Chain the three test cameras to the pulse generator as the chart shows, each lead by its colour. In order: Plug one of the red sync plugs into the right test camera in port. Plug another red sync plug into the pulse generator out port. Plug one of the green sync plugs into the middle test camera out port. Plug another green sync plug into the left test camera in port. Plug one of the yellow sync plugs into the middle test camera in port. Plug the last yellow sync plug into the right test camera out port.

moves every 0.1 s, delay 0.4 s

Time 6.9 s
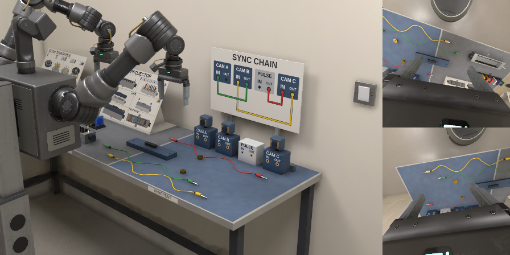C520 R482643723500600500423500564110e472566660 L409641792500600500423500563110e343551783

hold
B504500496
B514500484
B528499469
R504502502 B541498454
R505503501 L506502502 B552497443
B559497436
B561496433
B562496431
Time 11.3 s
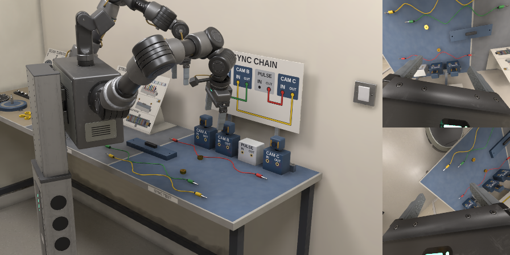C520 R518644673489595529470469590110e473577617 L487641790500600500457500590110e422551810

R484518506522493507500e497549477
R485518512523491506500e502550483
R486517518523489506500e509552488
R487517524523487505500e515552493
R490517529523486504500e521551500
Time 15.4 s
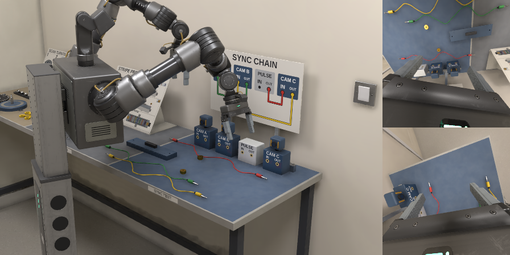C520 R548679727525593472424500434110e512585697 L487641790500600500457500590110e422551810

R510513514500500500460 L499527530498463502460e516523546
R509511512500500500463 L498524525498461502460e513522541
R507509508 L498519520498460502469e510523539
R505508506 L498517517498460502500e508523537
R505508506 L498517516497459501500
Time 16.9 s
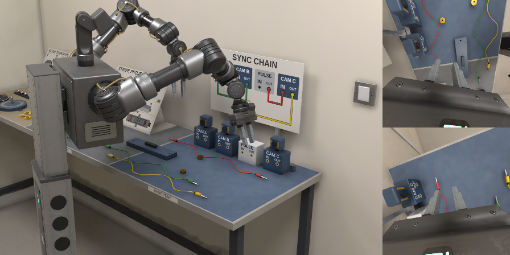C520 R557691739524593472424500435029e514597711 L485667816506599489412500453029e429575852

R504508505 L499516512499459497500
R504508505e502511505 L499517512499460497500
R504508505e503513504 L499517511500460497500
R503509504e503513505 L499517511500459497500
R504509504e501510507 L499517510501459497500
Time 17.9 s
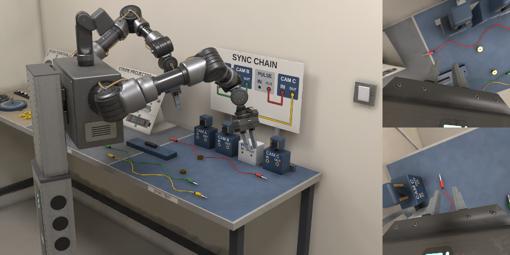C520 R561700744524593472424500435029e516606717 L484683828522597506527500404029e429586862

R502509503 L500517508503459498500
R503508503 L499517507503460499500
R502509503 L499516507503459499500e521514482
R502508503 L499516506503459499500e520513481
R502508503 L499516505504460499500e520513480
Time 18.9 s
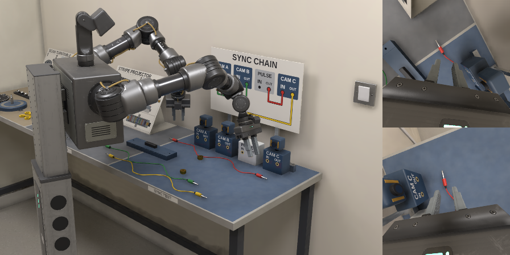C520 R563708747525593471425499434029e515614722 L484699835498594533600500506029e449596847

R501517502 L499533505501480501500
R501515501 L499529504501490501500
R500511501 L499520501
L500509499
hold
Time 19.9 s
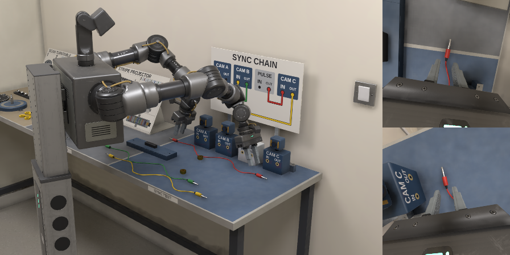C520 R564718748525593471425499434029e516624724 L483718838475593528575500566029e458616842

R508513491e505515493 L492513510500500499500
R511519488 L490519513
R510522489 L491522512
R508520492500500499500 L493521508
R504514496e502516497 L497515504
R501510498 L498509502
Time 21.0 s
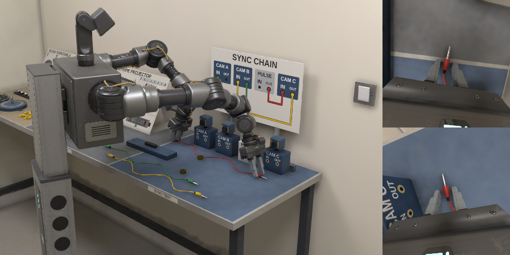C520 R569728743525592471425500434029e517635722 L479728844476593528575500566029e457623847

hold
hold
hold
hold
hold
hold
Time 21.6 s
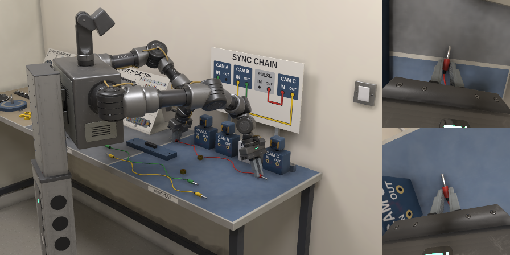C520 R569729743525593472425501434013e518635721 L479729844476593528575500566013e457624847

R499492500 L500492500
R499482500500499500500 L501482498
R499465499500497499500 L504465493501502499500e498472496
R498452498501494499500 L508453486501505498500e499462489
R497449498502488498500 L513449479503510496500
R496454497503483498500 L517454474504515495500
R496464497504480497500 L519463471504518494500
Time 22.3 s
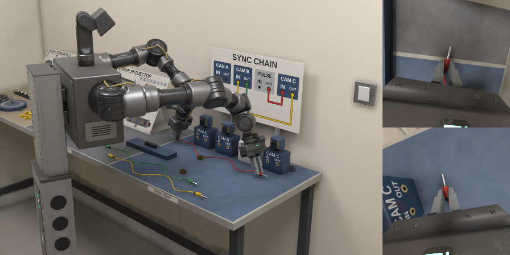C520 R569725743525593472425501433013e518633720 L479724844476593528575499566013e456622848

R497470498505480497500 L521470470504518493500
R496475499505480497500 L522475468504518492500
R496478499505480498500 L524478466503518492500
R496481498505480498500e503492457 L526481463502519492500
R496483498505479498500 L528483461502519492500
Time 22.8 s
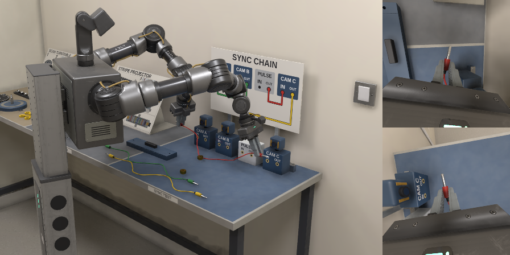C520 R567703742535592484444507418013e521613706 L487703832490592537587490548013e456604840

R496486498506479499500 L529486460502519492500e504488469
R496489498506479499500 L530488459501518492500e504490471
R496491499506480500500 L530491459500518492500e504495474
R496494500506480500500 L531494459500518491500e505499477
R496497500506480500500 L532498459499519491500e505503479
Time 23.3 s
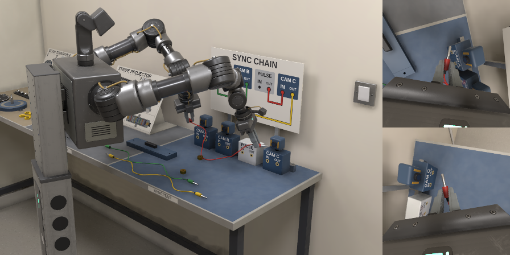C520 R565694742541591504475516404013e522606687 L499694815514590541595476519013e458596827

R497499500506479500500 L532500459499519491500e505505484
R498502500506479501500 L533502459498519491500e508515491
R498505500506479501500 L532504460498518492500e509520496
R499508501505479502500 L533507463497518492500e508520497
R499510502505480502500 L532510465497519492500
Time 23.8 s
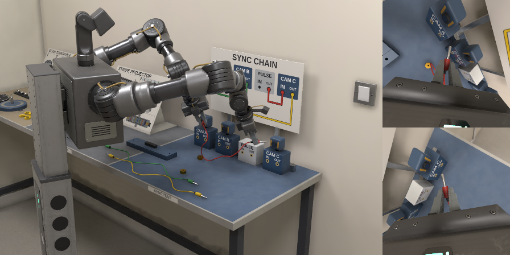C520 R564690741536589526508525404013e522606670 L514690796538586533592463490012e461594814

R500511504505480502500 L531512468496519491500
R500514504506480503500 L531514470496519492500e508530510
R502518505505479503500 L531518473495518492500e507534515
R503523506505480503500 L531523475495518493500e507537513
R506531509504482503500 L533532479495516494500e507546510
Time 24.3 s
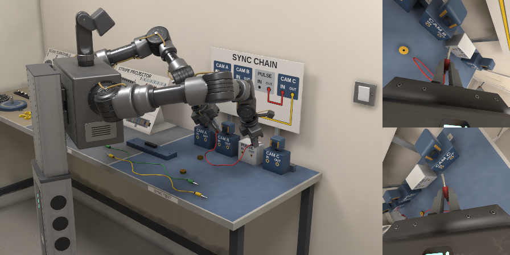C520 R563694742521587544540534415013e521611659 L530693777556581515580451464012e464602810

R509538511503486503500 L535539483496513495500e506553504
R511541513502492501500 L531542491497508497500e505557501
R511537513501497500500 L523538499e502547498
R508528509 L513529503e500535499
R505518506 L507520504e499523500
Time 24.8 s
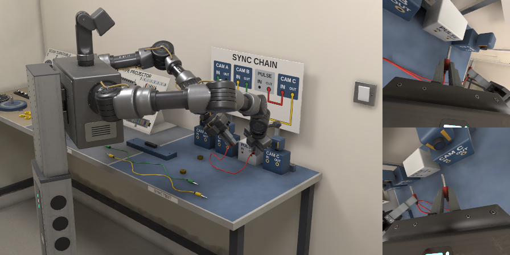C520 R565705745500584555562542434013e523620662 L545704764566575492561440448012e468618814

R502508503 L502510504
hold
hold
hold
L500500500
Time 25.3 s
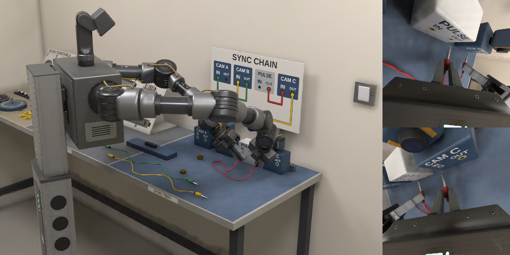C520 R569719749497583556565544438013e526632673 L554719763567573487557438446012e469638813

R501499502 L502500501
R503498504 L503499503
R504498505 L504499504
R504498505 L505499505500501499500
R504499504 L505499504
R504499504 L504499504
R504499504 L504500504
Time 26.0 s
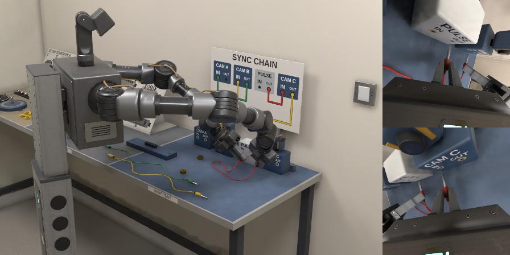C520 R570719750497583556565544438013e526632674 L555719764567573487557438446012e469639813

R504500505 L504500505
R504500505 L504500505
R505500505 L504500505
R505499505 L504500504
R504499505 L504500504
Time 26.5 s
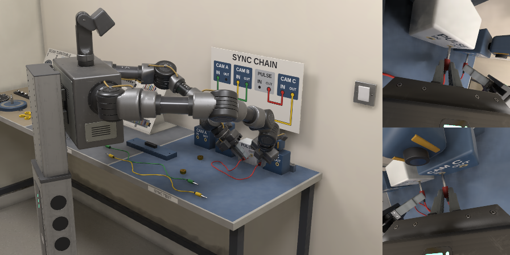C520 R572719752497583555565544438013e526633677 L557719766567573487556438445012e469640814

R504500505 L504500505
R506500506 L505500506
R507499507 L507500507
R508499508 L508500508
R508499508 L507500507
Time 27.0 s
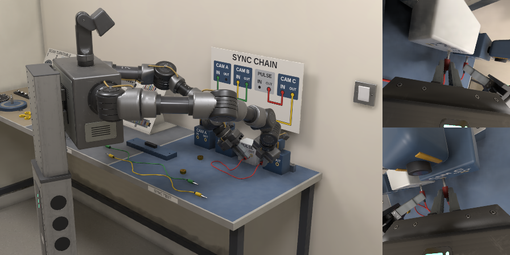C520 R573719754497583555565544438013e526634681 L559719768567573487556438445012e469640814

R507499508 L507499509
R509499510 L509500510
R510499511 L510500511
R511499512 L511500512
R511499512 L512500513
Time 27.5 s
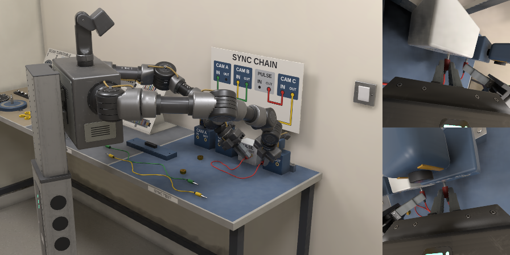C520 R575719756496584555565544438013e526635685 L560719769567573486556438445013e469641813

R509499510 L510500511
hold
R508499508
hold
hold
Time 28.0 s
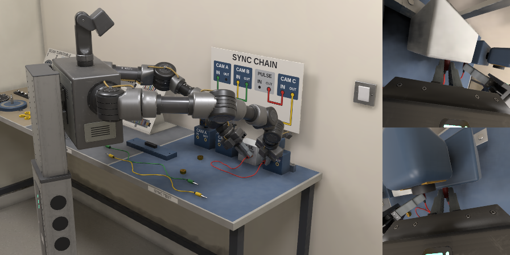C520 R577719758496584554565544438013e526636689 L562719771567573486556438445013e469641813

R504499504501501498500 L504500505
R501499501501501498514 L501500502501498498513
L500500501
R501499501 L500500501
hold
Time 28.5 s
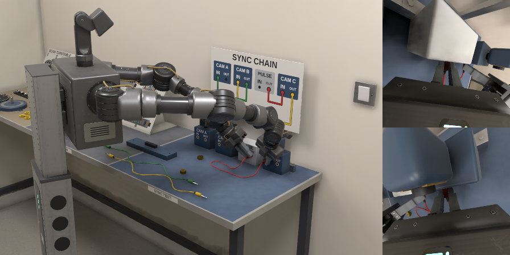C520 R577719758495584554565544438013e526636691 L562719771566573485556438445013e469642813

R499498498 L499499497
R499495493 L495495497
R499488488 L490490498500500501500
R497477481498500499500 L480479499502501503500
R493467475496500497500 L471470497505501505500
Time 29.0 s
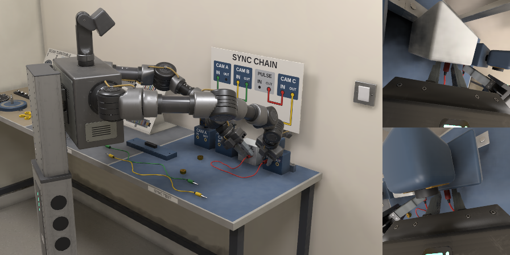C520 R577719759497584555565543438027e526635688 L562719772568573487557438446026e469641814

R491461472494500495500 L467464496508501509500e499454499
R489462473493500494503e494463470 L467465493510501512504
R490466477492499494500e493468476 L472468493510500512500
R491473480493499495500 L477475493509500511500
R493480486495499497500 L484481495
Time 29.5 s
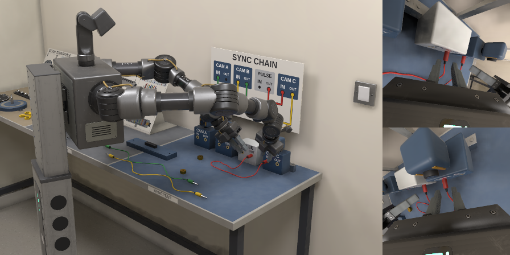C520 R576709750499585552566540436027e526628680 L554711771564576489559442443026e468634818

R495487492 L490487497503500504500
R497494496 L495494498
R499498499499500500500 L498497499
R500500500
hold
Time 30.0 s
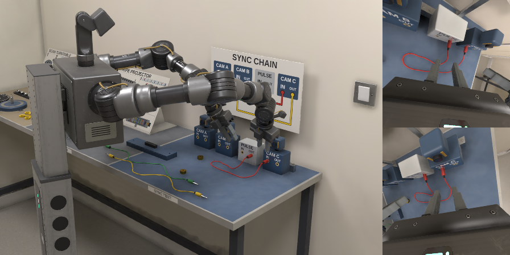C520 R571696740506590544569527433030e523613668 L542698768552585499566460436030e468617811

hold
hold
B499500501
B491500511
B478499528
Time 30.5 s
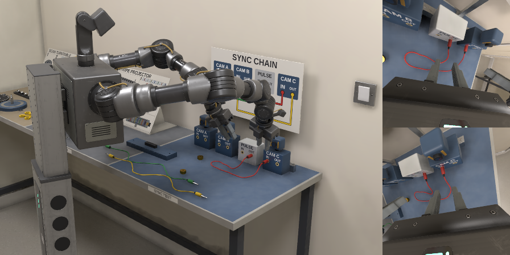C520 R571695740506590543569527433030e523612667 L542697767551586500566461436030e468615810

R496498503 L497498502 B465499540
R494495503500500499500 L494496503 B459499541
B462500537
B473500526
L505503498 B488501509
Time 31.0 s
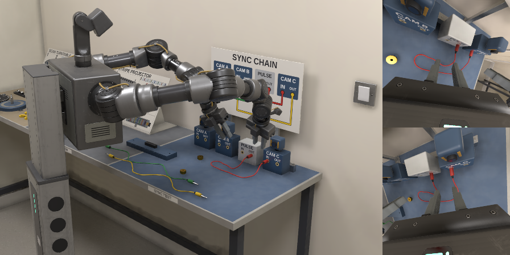C520 R566696750503590543574527439030e522612673 L535698776550586504571461441030e460615812

R506505499
hold
hold
hold
R497497501
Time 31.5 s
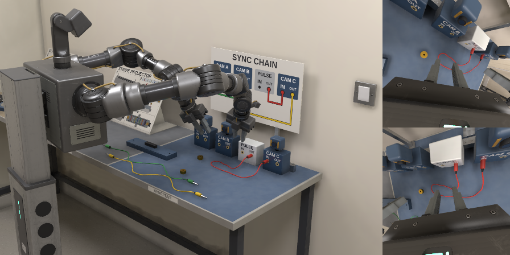C520 R549694760500590543580526446030e515612681 L516696782551586509576460448030e436615813

hold
hold
hold
hold
hold
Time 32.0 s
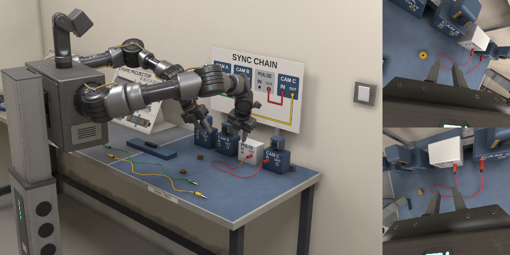C520 R549694761499590543580526446030e515612681 L516696783551586509576461448030e437615812

R498499500 L498499500 B500500500
R496500498 L493500502
R492500496500501500500 L484500506500499500500
R483498492500503500500 L466498512500498500500
R473497489500505499500 L449497516501496501500
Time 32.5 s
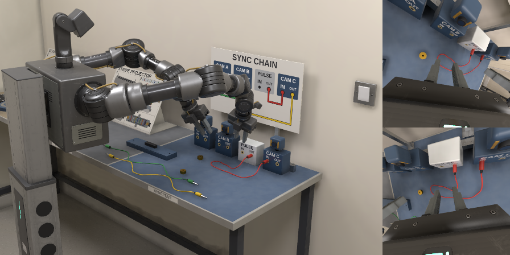C520 R550695761499590543580527446030e515612681 L516697783550586509576461448030e436615813

R468497486499509499500 L440497519501493502500
R467498485499513498500 L438498519502490503500e486484522
R469499485498517498500 L439499520502486504500e489483513
R470500485498519498500 L440500519502484505500e492477501
R470501486498520498500 L442501519502483505500e493472494
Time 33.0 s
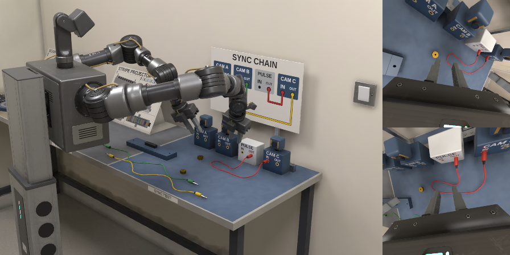C520 R543694758502590543578526442030e515611675 L502696788550586511578461451030e433612821

R471501487498521498500 L443501519502483505500e494468486
R472501488497521498500 L445502518502483505500e495473487
R473503488497521499500 L447502518502482506500e496481490
R475504488497521499500 L450503517501482506500e496481489
R476504489497521499500 L452504516501482506500e497483488
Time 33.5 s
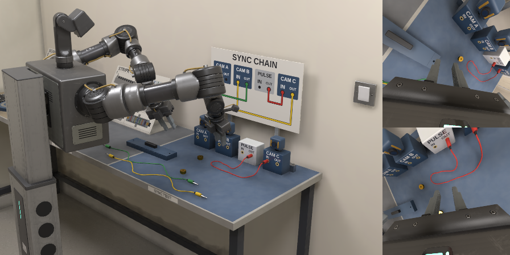C520 R528694750517591538558522421030e513609667 L473696797541588524589467470030e427603827

R477504489496522499500 L454504515501482506500e498488492
R478505489496521499500 L456505514501483506500e499496498
R479506490496522499500 L458505514500483506500
R480507491496522500500 L460507513500483506500
R481508492496522500500e491491545 L463507511499482505500
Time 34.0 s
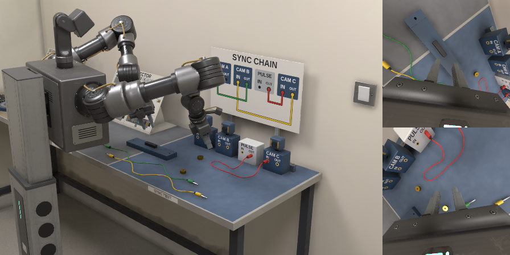C520 R515696745531592525527517405030e513604675 L449697804525590535597475496030e425592822

R483508492496521500500e490493542 L466507510499482505500
R484508492496521500500e490496539 L468507510499483505500
R485509493497521500500e491500534 L470508509499483505500
R485510493497522501500 L472510508499483505500
R486511494497522501500 L475510507498483505500
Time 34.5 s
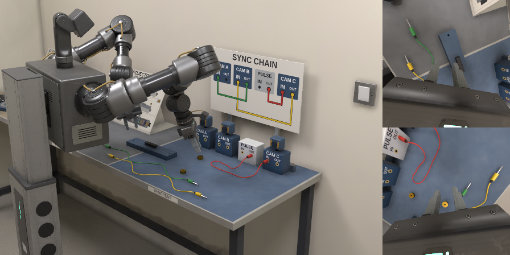C520 R506699740538592507492511401030e510599695 L430700810507592539596483524030e424592823

R488511494496522501500 L478510507498483505500
R489512495496521502500 L480511507498483505500e494516523
R490514495497521502500 L481513506497483504500e492519526
R491516496497520502500 L482514505497484504500
R492521496498517501500 L484519505498487503500
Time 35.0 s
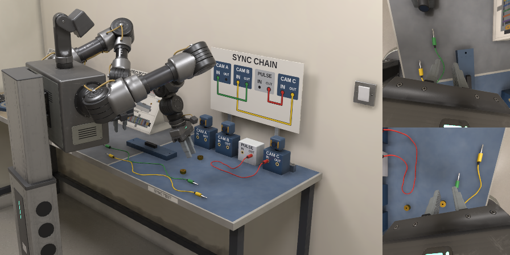C520 R499703736536593489458506410030e506599711 L416704814489592536586491550030e423596830

R492524496498513501500 L485523504498490503500
R495523497499508501500 L490521503499494501500
R498517498 L495516501
R499509500 L499508500
hold
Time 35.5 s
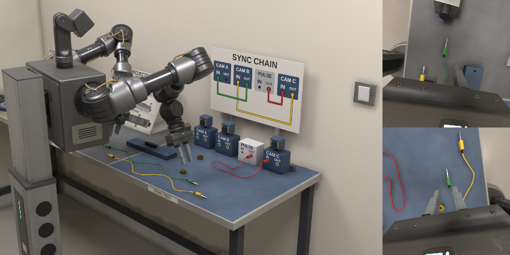C520 R494712734528592474431500428030e505606719 L408712817474593528571498571030e419604840

R499500500
hold
hold
R503502498 L498503502
R505506495 L495506505
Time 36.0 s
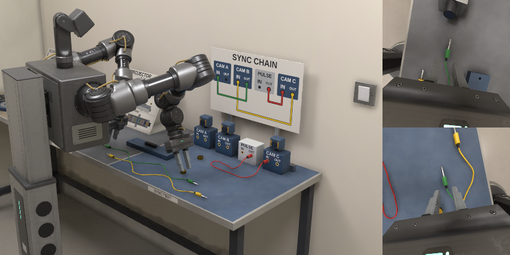C520 R493717734526592472428499431030e506612721 L406717818473593526568499573030e420611843

R509513491 L491513509
R512519489501499500500 L489519512
R511522490e507515491 L490522510499501500500
R508520493 L493520508
R504515496 L496515504
R501510498 L498510502
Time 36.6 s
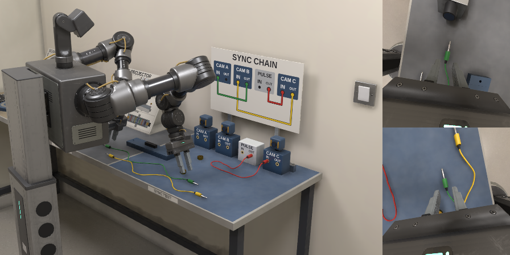C520 R495720732526593472428499431030e507614719 L404720819473593526568499573030e419614845

L500505500
R500502499
hold
R500500500500500500471 L499500500500500500471
hold
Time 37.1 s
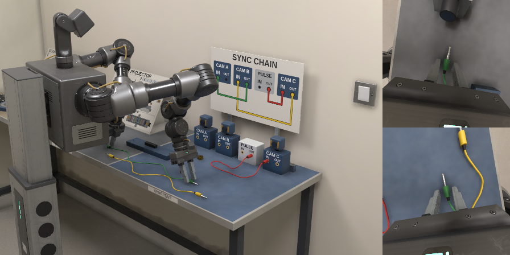C520 R499728729526593473428500430030e509621717 L401728823473593526569500573030e417622849

hold
hold
hold
hold
hold
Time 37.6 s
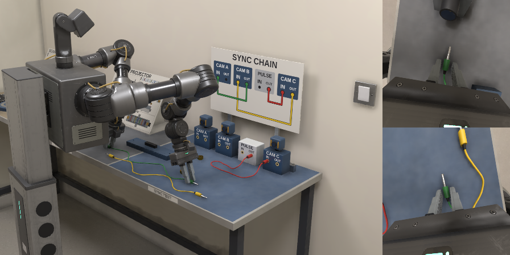C520 R499729729526593473428500430014e509621717 L401729823473593526569500573018e418623849

hold
R500492500 L500492500
R500481500 L501481499e499480496
R500462501 L503463499e494461497
R501448503 L505448498e489445494
R501439505500498499500 L508439498500501500500
R502438507500497499500e486447488 L512438498500503500500
R504439509500494499500e479440489 L517439497501505500500
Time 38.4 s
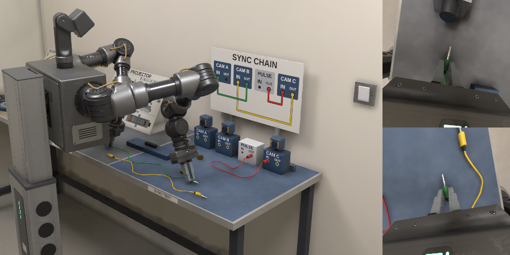C520 R499726729526593473428500430013e509619716 L401726823473593526569500573013e417620849

R506440512500492499500e476440487 L522440496501508500500
R506443514501489499500e477449485 L527442495502511499500
R507446517502486499500e480459482 L531445494502514499500
R509448520502483499500e481465481 L537447493502517498500
R510452522502481498500e483471481 L541451492502519498500
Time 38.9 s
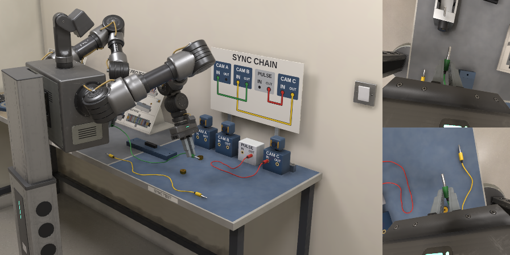C520 R500698732528593475431501427013e504594711 L406699822475593527571499570013e409592845

R511455525503480498500e485476483 L546455492502520497500
R512460527503480498500e488481484 L548460492501520497500e492471465
R513466528503479499500e492486486 L550466492501521496500e495476466
R513472528504479499500e495491487 L552471492501521496500e499484471
R513478528504478499500 L551478491501521496500e504493479
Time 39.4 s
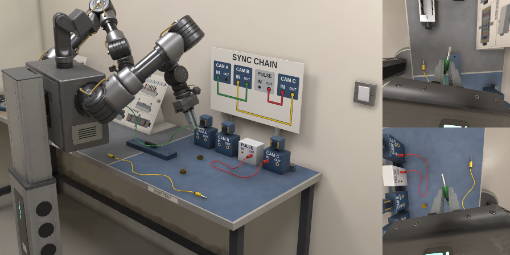C520 R503672740535593485451504413013e494574702 L421672819484593535586495551013e401570833

R513484528504478499500 L550484492501521496500
R513490528504478500500e510509491 L549490493501522495500
R512494527504479500500 L547495494500521495500e511508499
R512500526504479500500 L544501495500521496500
R512506524504479500500 L541506496499521496500
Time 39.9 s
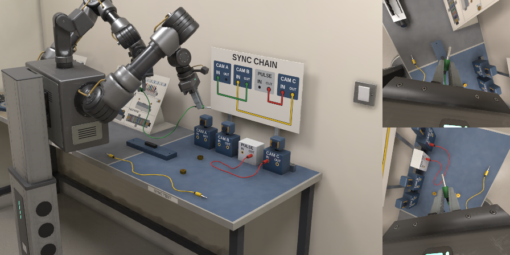C520 R509656753539592503484510402013e490568696 L445656815502592538598490519013e400561819

R511512523504478500500 L538512497499521496500
R510517521504478501500 L536518498499521496500
R511522520504479501500 L533524500499521496500
R511528519504479502500 L530529501498522496500
R511535518504479502500 L526536503498521496500
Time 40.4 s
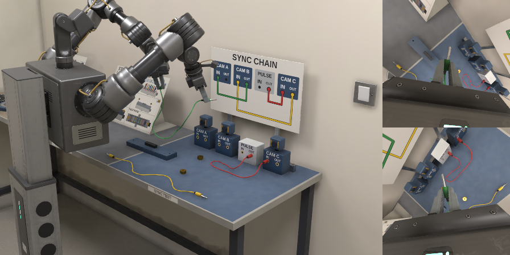C520 R515654766534591522520516403013e495573692 L467654812520591535597484484012e405564816

R510542517503479502500 L524543504497521496500e513531525
R511550516503481502500 L522552506498519497500
R511555515503484502500e517539509 L519557507498516497500
R511560513502489501500e514540514 L516562509498511498500e518556529
R510561513501493500500e511540517 L513563509498506499500e517561528
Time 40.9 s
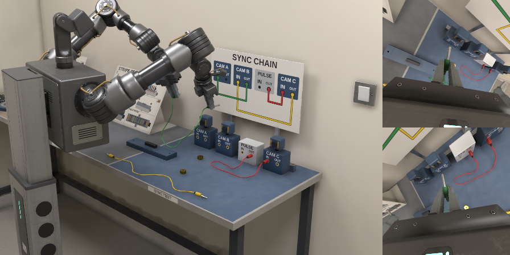C520 R520666776521590537552522417013e504585691 L483665812536590523585479452012e411574824

R509562512e509543519 L511564510499502499500e516565523
R509560511e508545517 L509562511e513561516
R507555508 L507556509
R507546507 L505548507500500500500
R504532505 L504534504
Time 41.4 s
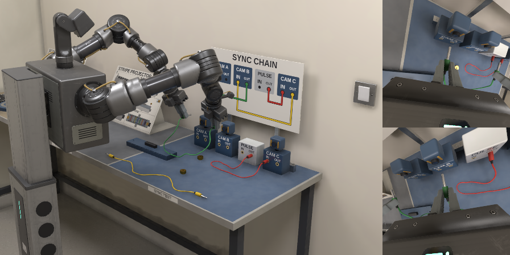C520 R525692783509589544569526433013e512604696 L492692815543590511571475434012e419596836

R502520503 L502522503
R501509501
R500503500 L499504500
hold
hold
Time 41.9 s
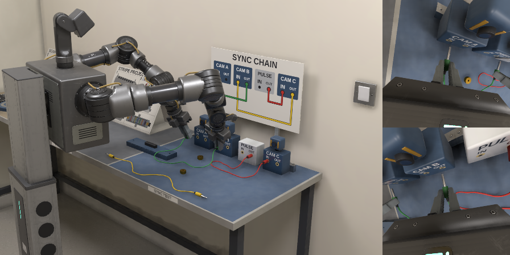C520 R529717787509589544570526433013e514622704 L496716819543590511570474433012e424618840

hold
R500500501 L500499501
R502500503 L502499503
R503500504500499501500 L504499504
R504499505 L505500505e499504502
R504500505 L504501504e499507503
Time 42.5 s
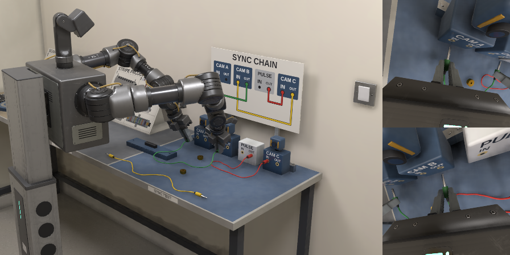C520 R530719788509589544570526433013e514624704 L497719819543589511570474433012e424621840

R504500505 L504500505e498507504
R504500505 L504500504e499505502
R504499504 L504499505e499504502
R504500504 L504500504e499502501
R504500504 L505500505
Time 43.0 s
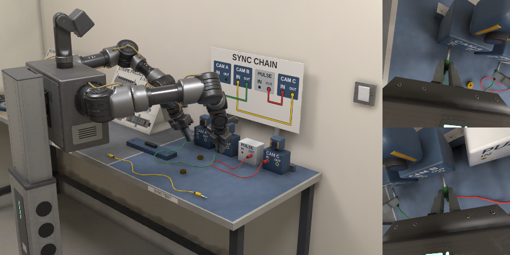C520 R531719789508589544570527434013e513625706 L498719821543589511570474433012e424622840

R504500505 L504500505
R504499505 L504500505
R505500505 L504500505
R506500506 L505500506
R506500507 L507500507
